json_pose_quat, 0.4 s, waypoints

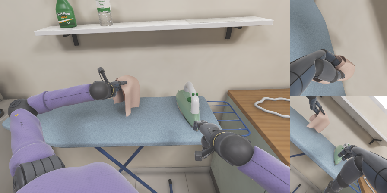R 575 59 967, 25 28 -93, 62 69 38, 83, tips 17 -11 104, 26 92 106, 7 92 106. L 568 484 1056, 100 1 -6, 5 -74 67, 0, tips 17 -32 107, 26 -48 108, 7 -48 108. Camera 143 -130 1420, 58 63 -51, 72 -70 -5
{"right": {"position": [0.575, 0.059, 0.967], "rotation": [0.068, 0.349, 0.917, 0.181], "gripper": 0.083, "thumb": [0.017, -0.011, 0.104], "index": [0.026, 0.092, 0.106], "middle": [0.007, 0.092, 0.106]}, "left": {"position": [0.568, 0.484, 1.056], "rotation": [0.246, 0.678, 0.267, 0.639], "gripper": 0.000, "thumb": [0.017, -0.032, 0.107], "index": [0.026, -0.048, 0.108], "middle": [0.007, -0.048, 0.108]}}

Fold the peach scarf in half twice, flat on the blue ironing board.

{"right": {"position": [0.574, 0.059, 0.968], "index": [0.026, 0.093, 0.106]}, "left": {"position": [0.569, 0.455, 1.033], "rotation": [0.242, 0.681, 0.260, 0.640], "thumb": [0.022, -0.071, 0.084], "index": [0.026, -0.020, 0.090], "middle": [0.007, -0.030, 0.099]}}
